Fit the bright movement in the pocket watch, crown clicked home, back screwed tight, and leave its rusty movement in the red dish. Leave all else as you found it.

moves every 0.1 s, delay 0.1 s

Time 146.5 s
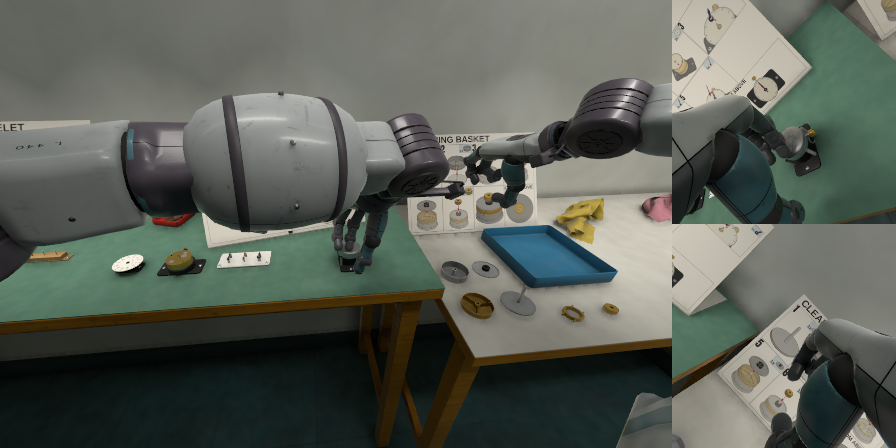C532 R587566393506595530463474589028t524525633i525592635m509554593e669509267 L509585360480597487535495407056t521482653i530406655m506403654e426523289

L498505515498490500500i500496500e516499506
L503505516498490500500i500493501e520493506
L508504516499490500500i501489501
L509505513499492500500i502489501
L507505508i502489501
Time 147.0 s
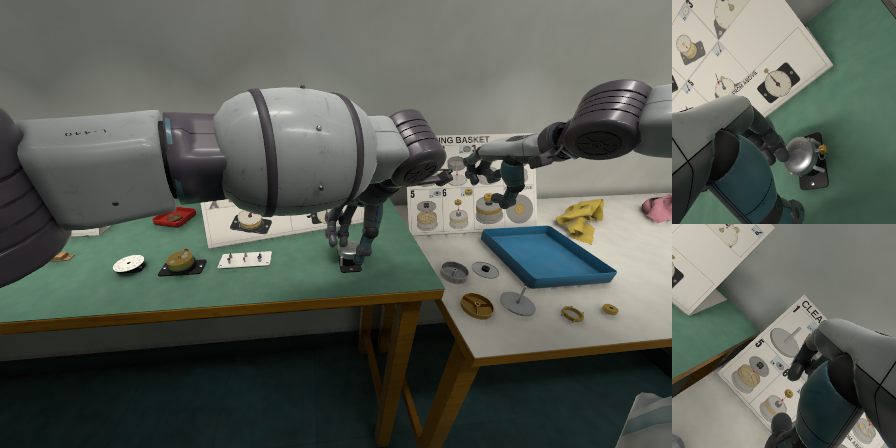C532 R587566393506595530463474589028t524525633i525592635m509554593e669510267 L509586367482597482552494415056t521481653i528407654m506403654e436522293

Li502490501
hold
Li502489501
L502505502
L508505504i502489501
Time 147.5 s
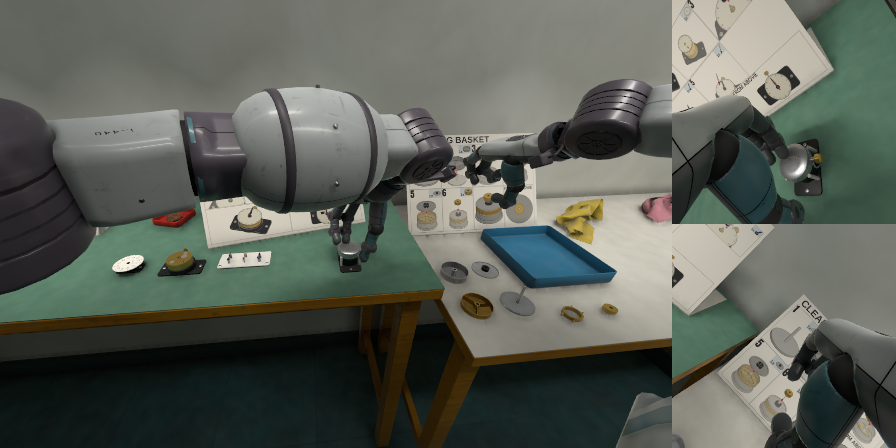C532 R587566393506595530463474589028t524525633i525592635m509554593e669510267 L511586367482597482553494415056t521481653i529405654m506403654e437522293

L513505503i503489501
L515506499
L513505494
L510505490i502497501
L506505487i502501501e499500500
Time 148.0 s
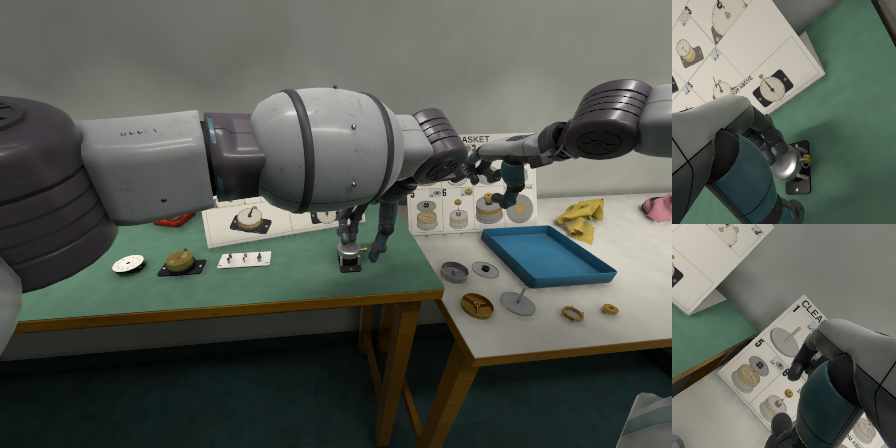C532 R587566393506595530463474589028t524525633i525592635m509554593e669510267 L516586366482597483553495416062t521481653i530394655m506403654e441523294

L501506486i501505501e493500498
L496504489498500499500i500509500
L494501495499500498500i498511500
L492500504500500496500i498510499
L490501512503500494500i498507499
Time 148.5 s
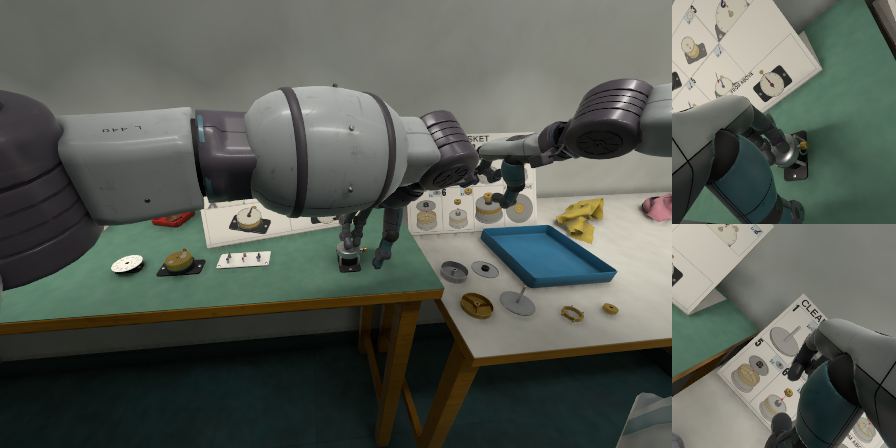C532 R587566393506595530463474589028t524525633i525592635m509554593e669509267 L516585362483597485552496415059t521481653i531400655m506403654e437522292

L488501518507500492500i499502499
L487502519509500491500i499499500e476507493
L487503518509500492500
L490506514507500494500
L494509510505500495500
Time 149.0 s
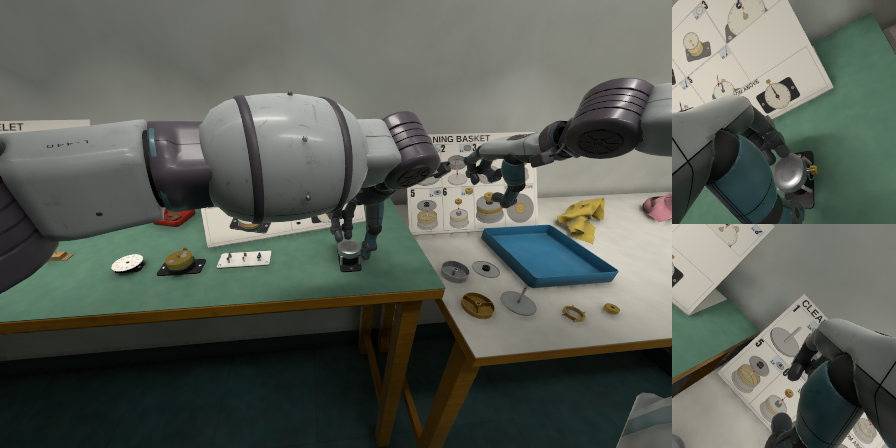C532 R587565393506595530463474589028t524525633i525592635m509554593e669509267 L511586371496600498552500414058t521481653i530403655m506403654e427526289

L497510505
L499509501
hold
hold
hold
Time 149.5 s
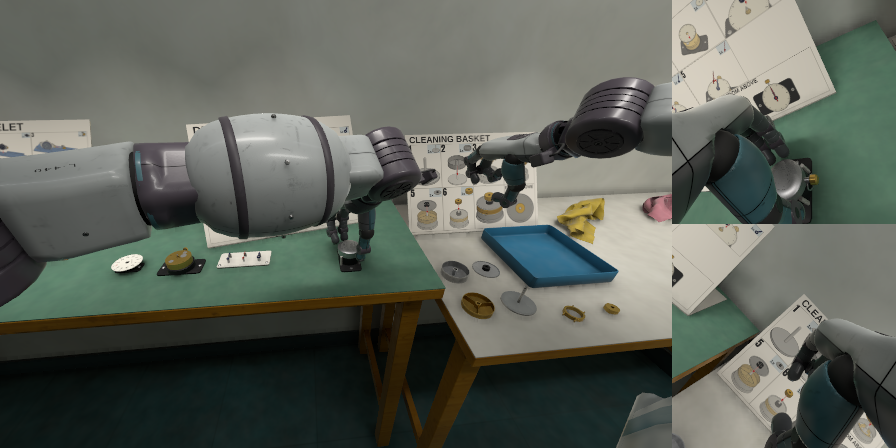C532 R587566393506595530463474589028t524525633i525592635m509554593e669509267 L509590373500600501552501415058t521481653i530403655m506403654e425529289

hold
Lt500499500i500502500m500501500
Lt500495500i500505500m500504500
Li500505500
Lt500495500i500505500m500504500
Lt500496500i500505500m500504500
Li500505500m500504500
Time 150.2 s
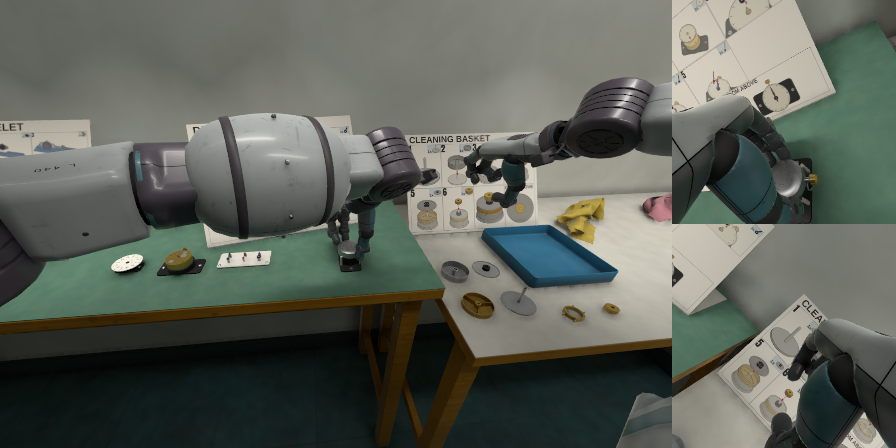C532 R587566393506595530463474589028t524525633i525592635m509554593e669509267 L509590373500600501552501415047t521476653i530409655m506408654e425529289

Lt500501500i500500499m500504500
Lt500498499i500502499m500499500
Lt500492499i500506499m500501500
Lt501487498i500509499m500502499
L500500500500502500500t501486498i500510499m500504499
L500500500500519500500t501486498i500511498m500505499
L500500499500539500500e465504484
L498500498500548500500
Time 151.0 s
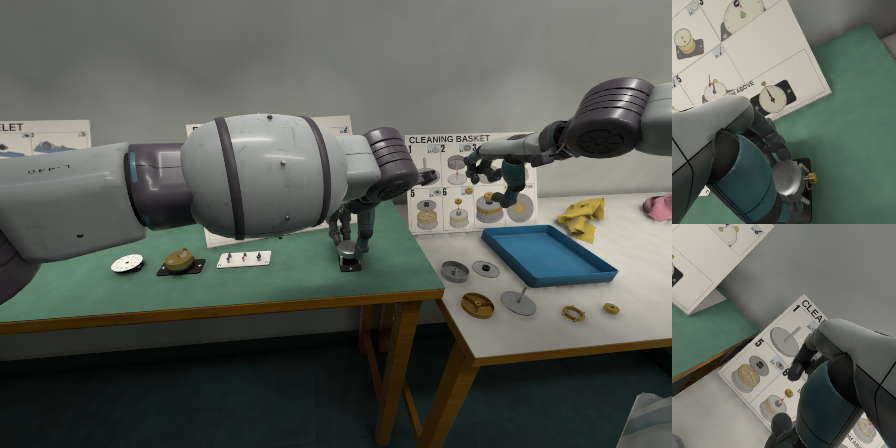C532 R587566393506595530463474589028t524525633i525592635m509554593e669509267 L509590373499600501535501406044t521475653i530411655m506410654e418530286

L498500498500549499500e464506481
L499500499500545499500e470505483
L499500499500540499500
L499500499500536498500t496487497
L498500501500524498500e491513495
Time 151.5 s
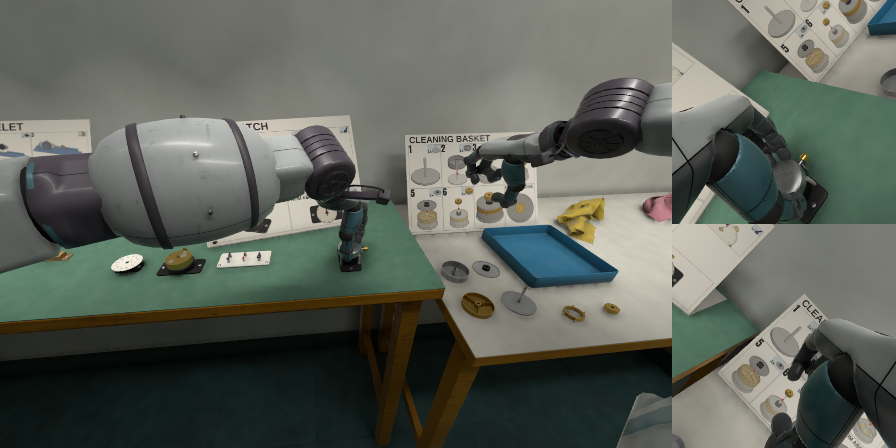C532 R587566393506595530463474589028t524525633i525592635m509554593e669509267 L510590372499600501456500410042t527473653i530411654m505410654e405534279

Lt492488497
hold
L496501502500501500500t489488498
hold
L496500502
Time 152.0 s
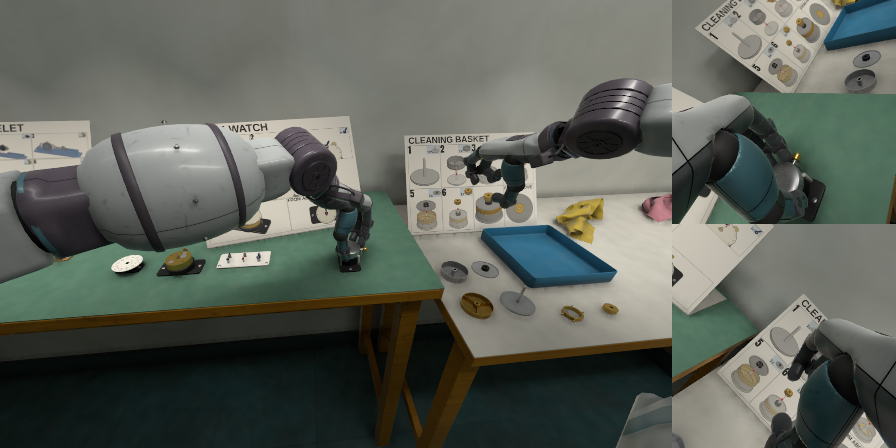C532 R587566393506595530463474589028t524525633i525592635m509554593e669509267 L510590372501600501443501418041t528473653i530412654m505410654e404536279

Lt493490498i499507499
Lt496496499i500503499m500502499
Lt500501500i501500500m500499500
Li500499500
Lt499501500m500499500
Li499500500m500499500
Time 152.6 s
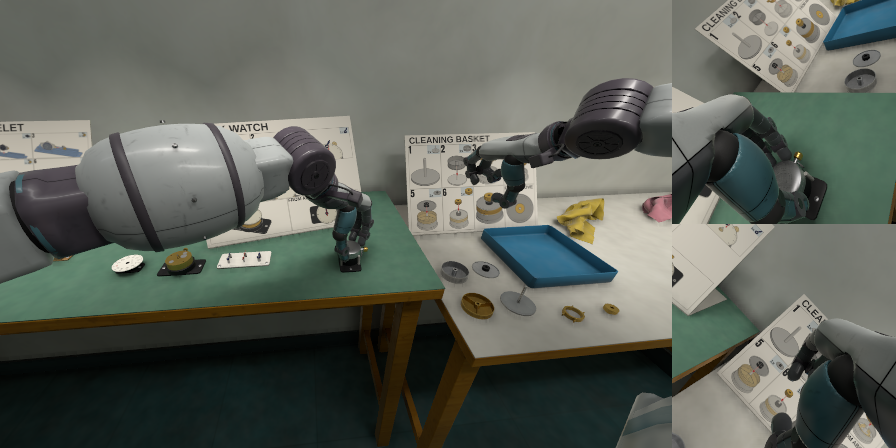C532 R587566393506595530463474589028t524525633i525592635m509554593e669509267 L509590372501600501443501418046t528475654i531409655m505408654e404536279

Lt499502500i500499500m500498500
Lt498506500i500494500m500494500
Lt495509500i499491500m500493500
Lt495506500
Lt496503500i499497500m501498500
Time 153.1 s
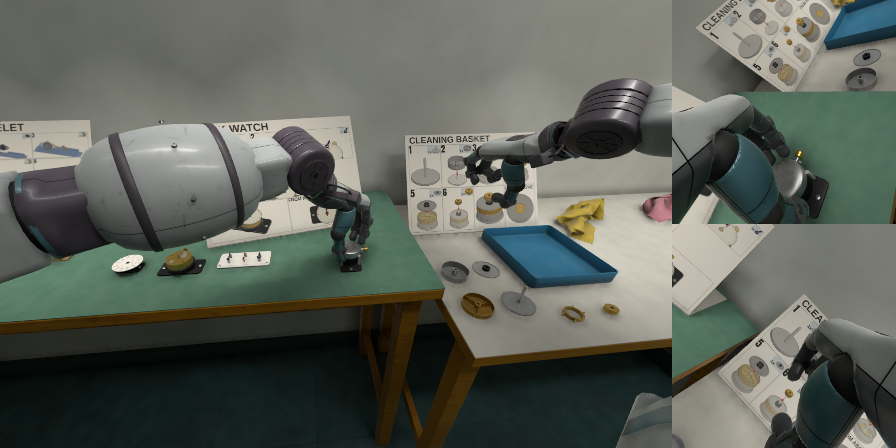C532 R587566393506595530463474589028t524525633i525592635m509554593e669509267 L509590373500600501443501418061t524483654i530401655m505401655e404536279

hold
Lt498500500
L500491499
L500481498
L498473490503500499500
L497472479508500498500e480484484
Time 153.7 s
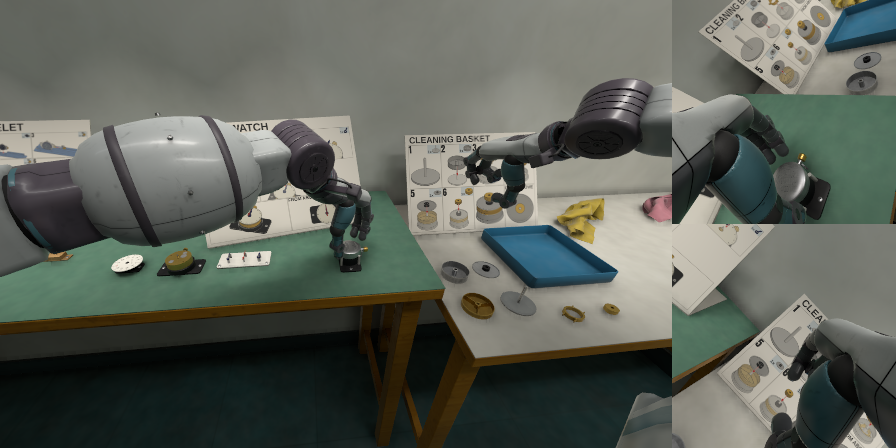C532 R587566393506595530463474589028t524525633i525592635m509554593e669509267 L509585372501600502443502418062t521484654i530401655m506401655e403533277

L494472468512500498500e469486475
L493472460514500497500e466491471
L493474460513500497500
L494477465512500497500
L496483473509500498500
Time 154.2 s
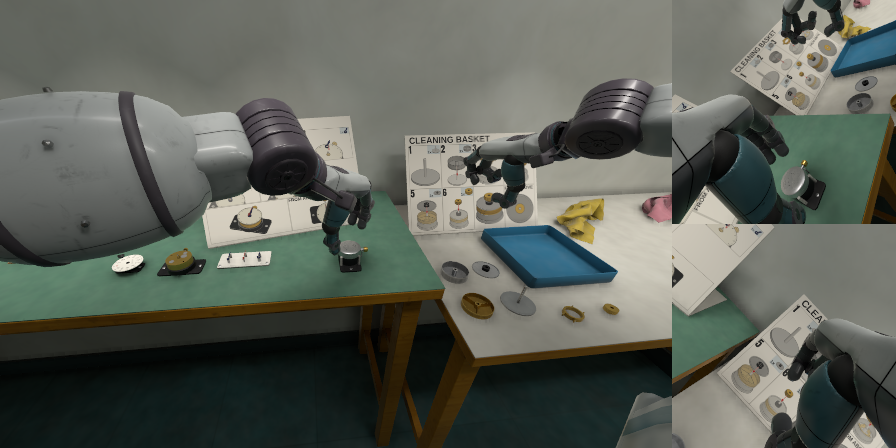C532 R587566393506595530463474589028t524525633i525592635m509554593e669509267 L507570355505597524444523421062t521484654i530401655m506401655e387529263

L497488480507500499500
L498493488
hold
L500500500
L501500501500500500500
